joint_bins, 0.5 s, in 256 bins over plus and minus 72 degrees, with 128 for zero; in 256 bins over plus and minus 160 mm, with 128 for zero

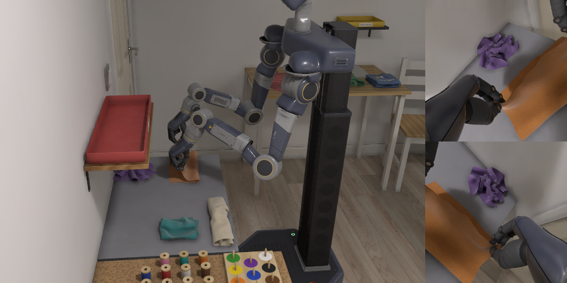R joints 23 20 -37 97 9 -85 7, 492 -142 68, -15 -3 -99, 97 17 -15, 0, tips 17 45 122, 23 56 125, 6 53 124, -10 43 56, -22 42 51. L joints 23 27 -53 95 11 -85 24, 489 79 67, -15 3 -99, -97 17 15, 0, tips 17 -51 121, 27 -54 126, 6 -48 122, -10 -43 56, -22 -41 51. Torso joints 579. Base. Camera 515 1616 942, -8 -89 -44, -100 9 0

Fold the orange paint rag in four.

124 136 129 112 132 129 130 0 128 128 128 128 128 128 128 128 128 128 128 128 128 128 128 122 134 131 113 134 131 128 0 128 128 128 128 128 128 128 128 128 128 128 128 128 128 128 128 128 128 128
